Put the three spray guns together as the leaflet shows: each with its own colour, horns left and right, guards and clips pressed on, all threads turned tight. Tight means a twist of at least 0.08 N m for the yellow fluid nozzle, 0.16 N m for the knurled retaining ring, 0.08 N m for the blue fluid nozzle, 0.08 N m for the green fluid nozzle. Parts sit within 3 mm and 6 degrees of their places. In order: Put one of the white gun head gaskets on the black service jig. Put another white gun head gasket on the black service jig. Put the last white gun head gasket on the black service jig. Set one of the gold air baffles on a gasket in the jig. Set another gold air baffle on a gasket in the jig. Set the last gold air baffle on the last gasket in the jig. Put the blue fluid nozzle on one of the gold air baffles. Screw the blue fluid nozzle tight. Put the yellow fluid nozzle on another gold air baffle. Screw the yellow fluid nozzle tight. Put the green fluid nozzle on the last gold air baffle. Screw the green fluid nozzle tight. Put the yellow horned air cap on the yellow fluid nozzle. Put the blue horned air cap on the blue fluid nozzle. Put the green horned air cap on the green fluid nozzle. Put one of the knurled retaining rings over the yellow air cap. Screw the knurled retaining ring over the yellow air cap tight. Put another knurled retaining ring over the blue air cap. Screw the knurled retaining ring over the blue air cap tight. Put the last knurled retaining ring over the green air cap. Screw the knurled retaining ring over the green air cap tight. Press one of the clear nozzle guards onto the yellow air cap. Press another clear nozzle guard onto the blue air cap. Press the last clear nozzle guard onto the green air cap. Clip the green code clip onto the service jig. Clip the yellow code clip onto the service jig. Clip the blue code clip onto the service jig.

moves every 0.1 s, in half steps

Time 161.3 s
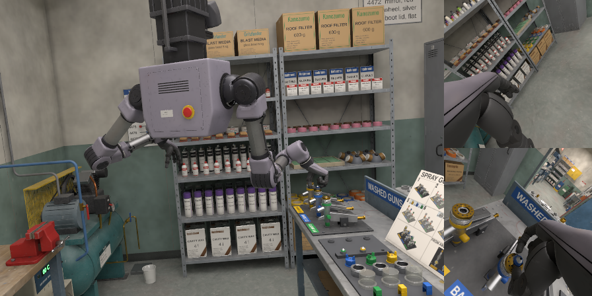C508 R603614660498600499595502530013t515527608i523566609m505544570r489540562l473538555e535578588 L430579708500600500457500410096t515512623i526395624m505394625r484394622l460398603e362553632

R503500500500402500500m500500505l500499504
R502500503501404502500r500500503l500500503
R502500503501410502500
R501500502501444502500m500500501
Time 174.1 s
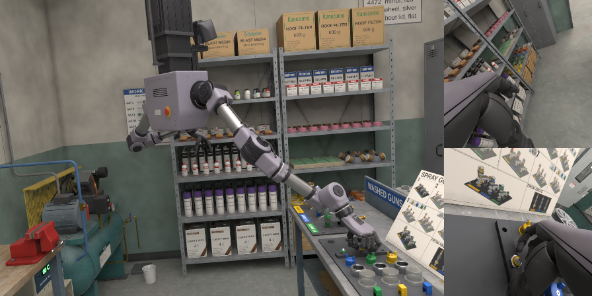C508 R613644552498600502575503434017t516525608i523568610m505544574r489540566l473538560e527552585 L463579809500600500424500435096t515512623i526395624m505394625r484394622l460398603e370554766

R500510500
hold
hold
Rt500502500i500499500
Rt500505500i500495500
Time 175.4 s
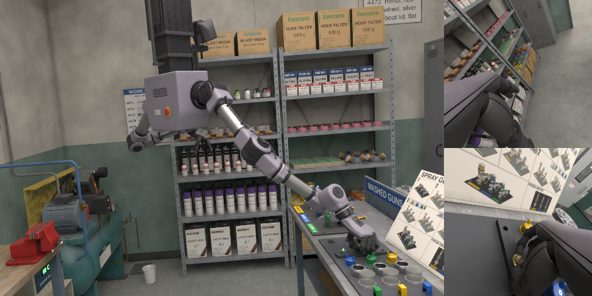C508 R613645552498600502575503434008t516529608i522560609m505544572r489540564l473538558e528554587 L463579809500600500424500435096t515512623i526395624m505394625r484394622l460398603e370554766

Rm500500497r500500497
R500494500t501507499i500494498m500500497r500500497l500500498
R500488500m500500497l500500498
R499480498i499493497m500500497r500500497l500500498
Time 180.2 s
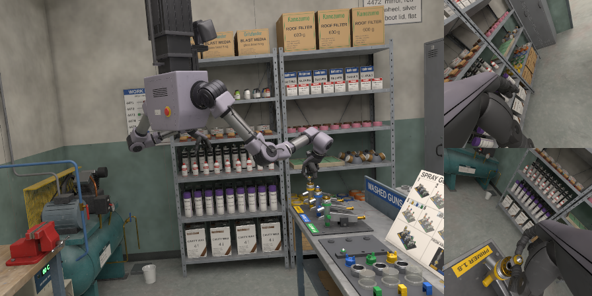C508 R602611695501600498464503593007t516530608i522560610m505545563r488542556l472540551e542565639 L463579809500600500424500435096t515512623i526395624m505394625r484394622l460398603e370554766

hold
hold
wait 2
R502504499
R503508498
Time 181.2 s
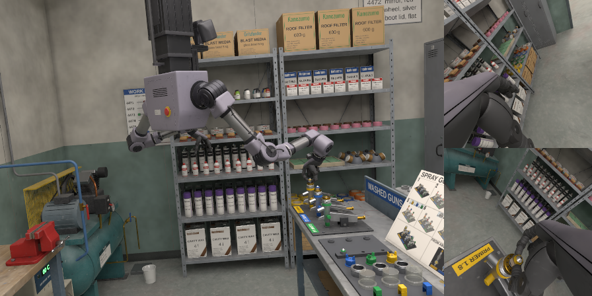C508 R603614695501600498464503593007t516530608i522560610m505545563r488542556l472540551e542565640 L463579809500600500424500435096t515512623i526395624m505394625r484394622l460398603e370554766

R500510500498500501500
R500510500
R500498497500500500500
Rt500506498r500501500l500501500
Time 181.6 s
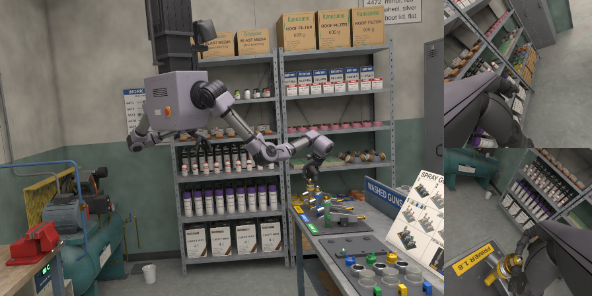C508 R603614695501600498464503593008t516530608i522560609m505545563r488542556l472540551e542565640 L463579809500600500424500435096t515512623i526395624m505394625r484394622l460398603e370554766

hold
R500500500
hold
hold
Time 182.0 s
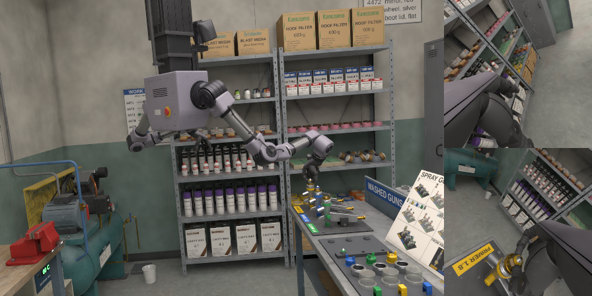C508 R603614695501600498464503593007t515530608i522560610m505545563r488543556l472541551e542565640 L463579809500600500424500435096t515512623i526395624m505394625r484394622l460398603e370554766

R502500499500516500500t501509496i499490494
R502500499500534500500t501511496i499488494
R502502496500562500500t501512495i499488493
R503502495500586500500
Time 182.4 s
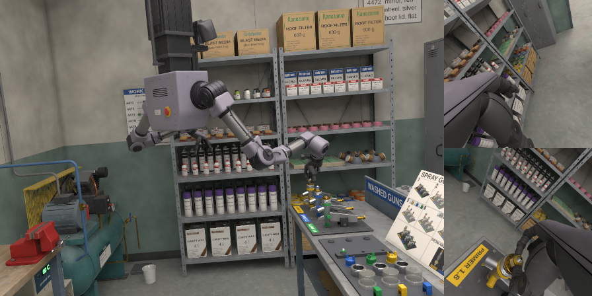C508 R603614695500600497498503600007t515530608i522560609m505545563r488543556l472541551e538568635 L463579809500600500424500435096t515512623i526395624m505394625r484394622l460398603e370553766

R503502495500598500500
R503502495500600500500
R501502494499602498500
R501502494499600498500
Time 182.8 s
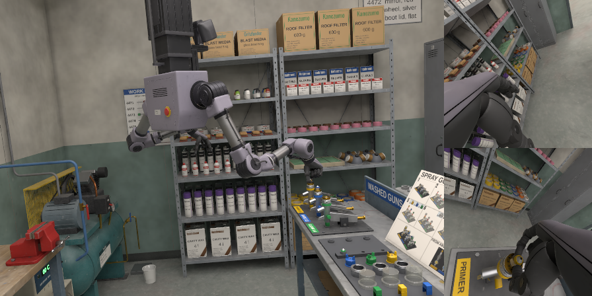C508 R603614694498600499567502574007t514530608i522560609m505545563r488543556l472541551e523575632 L463579809500600500424500434096t515512623i526395624m505394625r484394622l460398603e370554766

R501502494499600498500
R501502494497600500500
R499502496498602501500
R499500496498602501500
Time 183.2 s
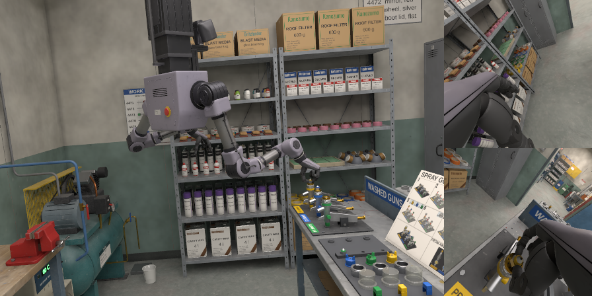C508 R603614693497600501600503509007t514530608i522559609m505545563r488543556l472541551e512579646 L463579809500600500424500434096t515512623i526395624m505394625r484394622l460398603e370554766

R499500496497602500500
R498500497497600500500
R498500497498600501500
R498500497498598501500
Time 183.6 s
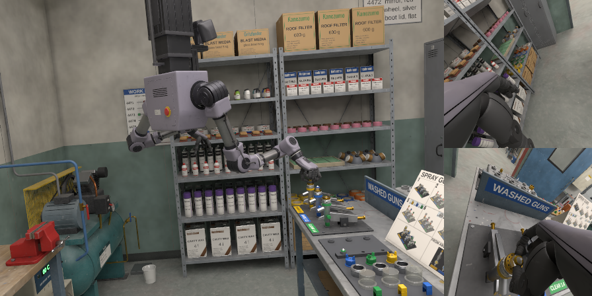C508 R602614693498600502578503438007t514530608i522559609m505545563r488543556l472541551e513576662 L463579809500600500424500434096t515512623i526395624m505394625r484394622l460398603e370554766

R497500500500600500500
R497500500500598500500
R497502500498598501500
R497500500500592503500
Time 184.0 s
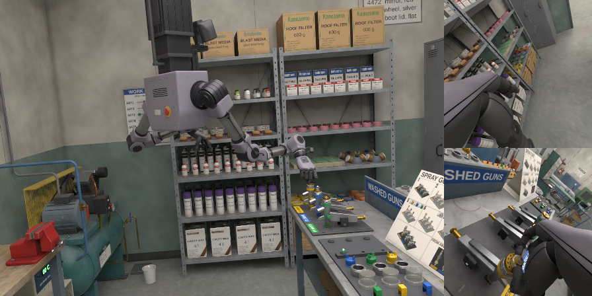C508 R601614694501600502516502401007t513530608i522559609m505545563r488543556l472541551e525566674 L463579809500600500424500434096t515512623i526395624m505394625r484394622l460398603e370554766

R499500498501558502500t504512496
R499500498501522502500
hold
hold
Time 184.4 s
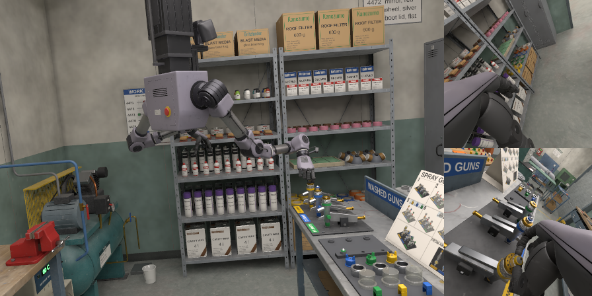C508 R601614694501600502498502400007t514530608i522559609m505545563r488543556l472541551e531562677 L463579809500600500424500435096t515512623i526395624m505394625r484394622l460398603e370554766

R502500499t502510496i499491495
R500500500501496502500t501503499i500497499
R501500502t500499500i500501500
R501500502501488502500
R501500502500454500500t500499500i500501500
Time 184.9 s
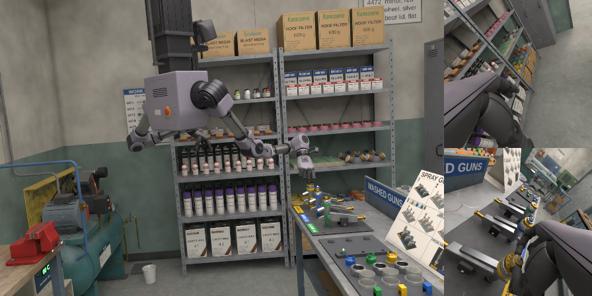C508 R601614694500600502502502400009t514528609i522560610m505545563r488543556l472541551e531562677 L463579809500600500424500435096t515512623i526395624m505394625r484394622l460398603e370553766

R502502499502418499500t500499500i500501500
R500502497501402502500t500497500i500503500
R503500498500396500500t500496500i500504500
R504500499502398499500i500503499
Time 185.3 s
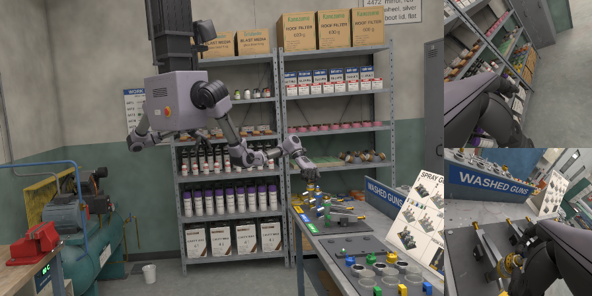C508 R602614694498600502565503424014t514525609i522563610m505545563r488543556l472541551e517573668 L463579809500600500424500435096t515512623i526395624m505394625r484394622l460398603e370553766

R503502498502398499500t500499500i500503500m500499502r500499502l500499502
R503500498502396499500t501502500m500499506r500498506l501498505
R503500500502398499500t501503500i500501500m500498507r500497507l501497506
R504500502502400499500m500499507r500498506l500498505
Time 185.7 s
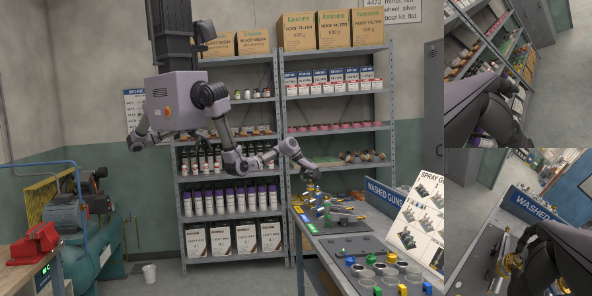C508 R602614693497600500599503490014t515526609i523566610m505543568r489541561l473538555e511578653 L463579809500600500424500435096t515512623i526395624m505394625r484394622l460398603e370553766

R504500502502398499500m500500505r500499505l500499504
R504500502503398500500m500501504
R502500503501398502500
R502498503501398502500
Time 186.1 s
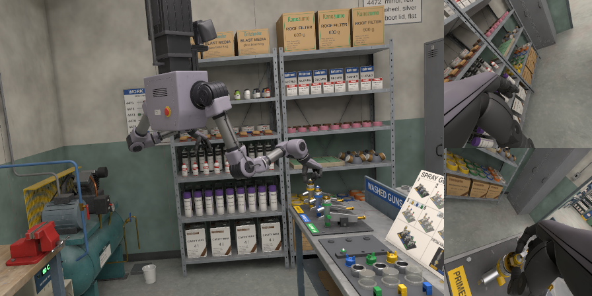C508 R603614693498600497578503563013t515527609i523566609m505544574r489540566l473537559e518578637 L463579809500600500424500435096t515512623i526395624m505394625r484394622l460398603e370553766

R501498504502400503500
R501500504502398503500
R501498504502396503500
R500498503502398503500
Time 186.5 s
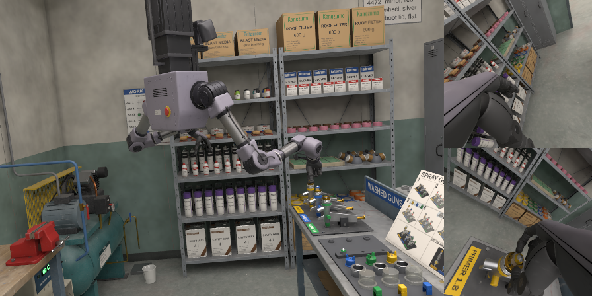C508 R603614694500600496512504599013t515527609i523566609m505544574r489540566l473537559e533571632 L463579809500600500424500435096t515512623i526395624m505394625r484394622l460398603e370553766

R500498503502400503500
R498498504500398503500
R497496505500398503500
R497498502500400503500
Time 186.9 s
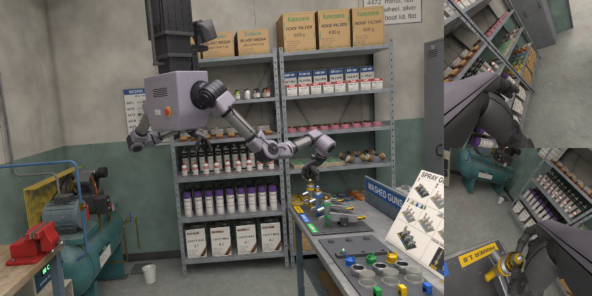C508 R603615695503600498441504580013t515527609i523566609m505544574r489540566l473537559e546562646 L463579809500600500424500434096t515512623i526395624m505394625r484394622l460398603e370554766

R497498502500404503500
R495494504500438503500
hold
hold
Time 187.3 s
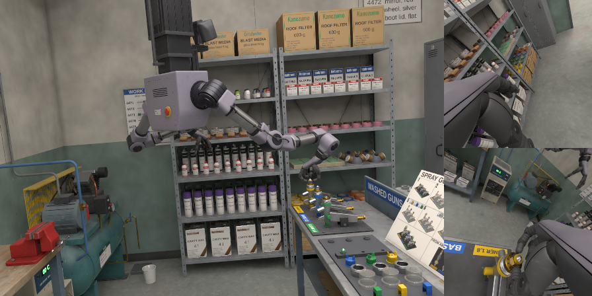C508 R602614695503600499411503545013t515527609i523566609m505544574r489540566l473537559e552553660 L463579809500600500424500435096t515512623i526395624m505394625r484394622l460398603e370554766

R500500500498500501500
hold
hold
R498500501500502500500t500501500i500499500
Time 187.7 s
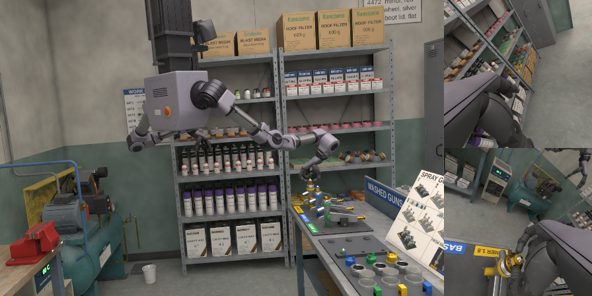C508 R602614695502600499411503545013t515527609i523566609m505544574r489540566l473537559e552553660 L463579809500600500424500435096t515512623i526395624m505394625r484394622l460398603e370554766

R498502504500504500500t500504500i499495500
R498502501500504500500
R500500500500504500500t500504500i499495500
R500500500500504500500t500498500i499495500
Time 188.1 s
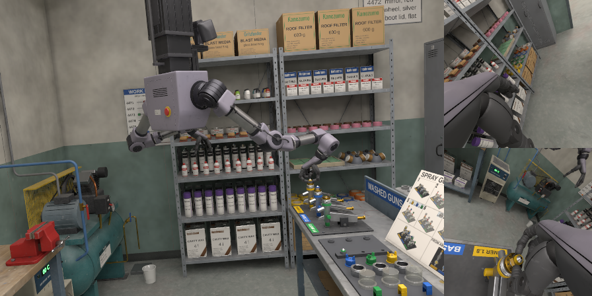C508 R602614695502600499412503548008t515530609i522562610m505544574r489540566l473537559e551554660 L463579809500600500424500435096t515512623i526395624m505394625r484394622l460398603e370553766

R500500500500510500500t501500499i500498499
R502502499500544500500t501505497i499495497m500500498r500500498l500501498
R505502496500582500500t502511495i500492494m500500497r500500497l500500497
R503500495500598500500t501510496i499492495m500500497
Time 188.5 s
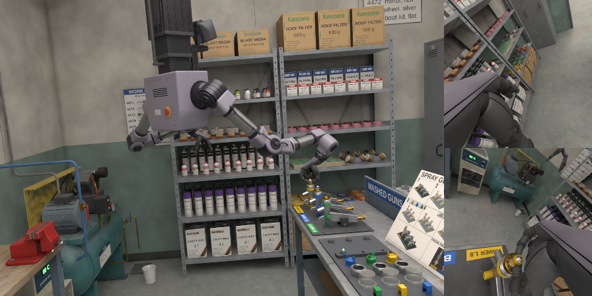C508 R603614696502600498432503573007t515530608i522561609m505544572r489540564l473538558e548560650 L463579809500600500424500435096t515512623i526395624m505394625r484394622l460398603e370553766

R503500495500602500500i499490495m500500497r500500497l500500498
R502500496500602500500t502509496m500500497r500500497l500500498
R501500494502602499500m500500497l500500498
R501500494502604499500m500500497r500500497l500500498
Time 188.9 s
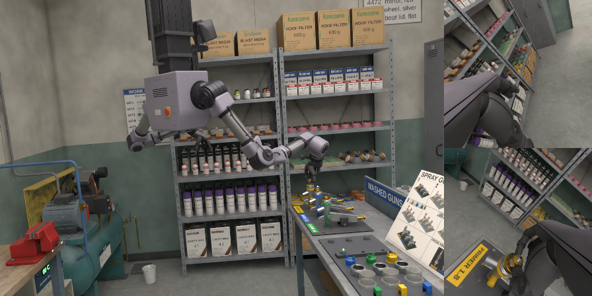C508 R603614695500600497502503600007t515530608i522561609m505544569r489540560l473538555e535569633 L463579809500600500424500435096t515512623i526395624m505394625r484394622l460398603e370553766

R499500496500602500500m500500497l500501498
R499500496500602500500m500500497r500501497l500501498
R498500497500600497500
R498500497499604498500i499490494m500500497l500501498
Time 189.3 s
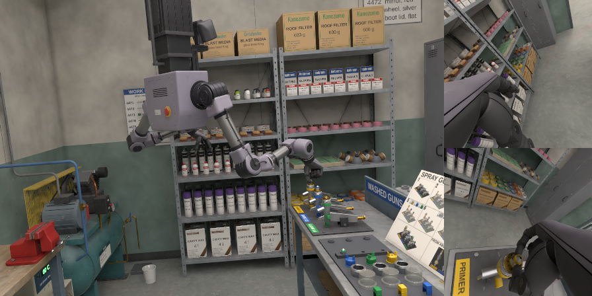C508 R603614694498600499570503571007t515530608i522561609m505544565r488541557l473538553e520577634 L463579809500600500424500435096t515512623i526395624m505394625r484394622l460398603e370554766

R496500498500604500500m500501498r500501499
R496500498499602498500
R496500498497602500500
R496500501497602500500r500502499l500501500
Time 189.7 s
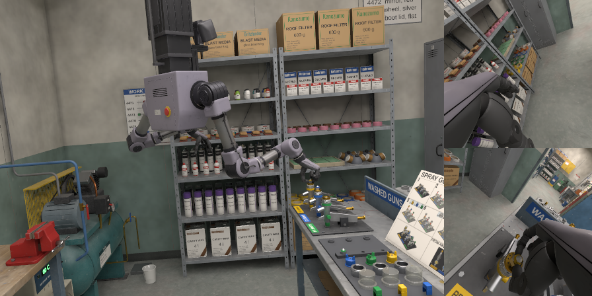C508 R603614693497600501600503502007t515530608i522561609m505545563r488542556l472539551e511579650 L463579809500600500424500434096t515512623i526395624m505394625r484394622l460398603e370554766

R496500501497602500500
R497500502500604500500
R497500502500602500500
R498500504498602501500
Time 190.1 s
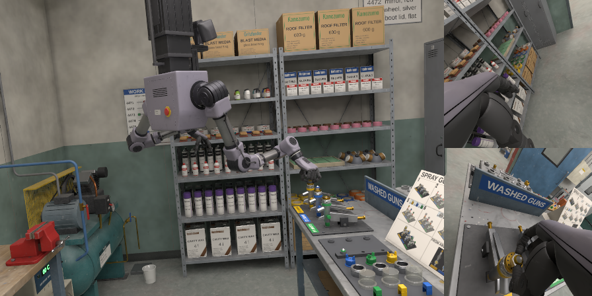C508 R602615693499600503573503432008t515530608i522560609m505545563r488543556l472540551e515574665 L463579809500600500424500434096t515512623i526395624m505394625r484394622l460398603e370554766

R498500504498602501500
R499500506498602501500
R499498506498596501500
R501498504498560501500
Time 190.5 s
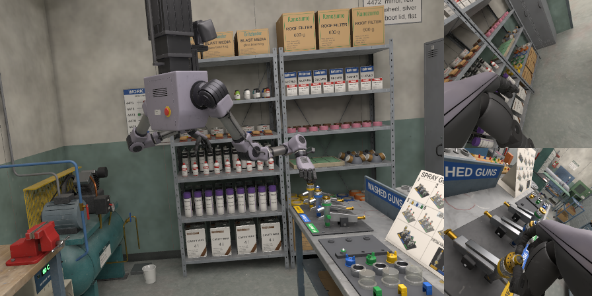C508 R601615694501600503508503400008t514530607i522560609m505545563r488543556l472540551e529564676 L463579809500600500424500435096t515512623i526395624m505394625r484394622l460398603e370554766

R501498502498522501500
hold
hold
Rt502506498i499494497
R502498503500498500500t501502499i500498499
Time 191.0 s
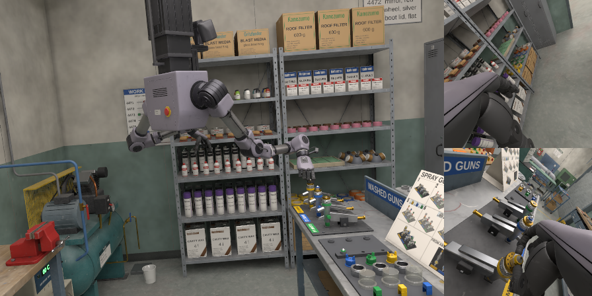C508 R601615694500600502499502400008t514530607i522560609m505545563r488543556l472540551e531562677 L463579809500600500424500435096t515512623i526395624m505394625r484394622l460398603e370554766

R502498503500496500500t500499500i500501500
R502498503500488500500
R503498500500454500500t500499500i500501500
R502500499501418502500t500498500i500501500
